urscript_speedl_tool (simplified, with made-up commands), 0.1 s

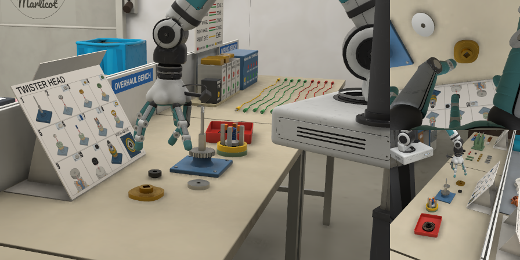R -64 354 1341, -4 100 0, -99 -4 -13, 104, tips 0 -10 147, 112 -36 129, 50 69 147, -50 68 147, -112 -36 129. Camera 490, 0 24 97, 100 -1 0

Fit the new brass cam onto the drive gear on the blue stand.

speedl(in_tool([0.004, 0.013, 0.150, 0.00, 0.01, -0.30]), a=5)
rq_move(82)
set_thumb([0.000, 0.000, 0.000])
set_index([0.000, 0.000, 0.000])
set_middle([0.000, 0.000, 0.000])
set_ring([0.000, 0.000, 0.000])
set_little([0.000, 0.000, 0.000])
